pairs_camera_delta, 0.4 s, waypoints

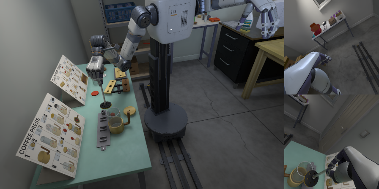R -219 -61 857, 4 91 42, -13 42 -90, 0, tips 16 38 124, 16 56 126, 7 45 63, -10 43 56, -22 42 51. L 416 -243 622, 8 78 63, -43 -54 72, 96, tips 15 12 123, 21 -106 124, 4 -106 125, -13 -107 122, -28 -104 102. Base. Camera 776, -8 -78 -63

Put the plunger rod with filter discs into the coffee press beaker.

R: position x=+45 y=+20 z=-32 rotation rx=-4.6 ry=-1.3 rz=-0.6 thumb thumb_x=+0 thumb_y=+12 thumb_z=-4 index index_x=+2 index_y=-13 index_z=-5 middle middle_x=+0 middle_y=+0 middle_z=+0 ring ring_x=+0 ring_y=+0 ring_z=+0 little little_x=+0 little_y=+0 little_z=+0 | L: position x=+0 y=+0 z=+0 | base forward=+0 left=+0 turn_left=+0.0
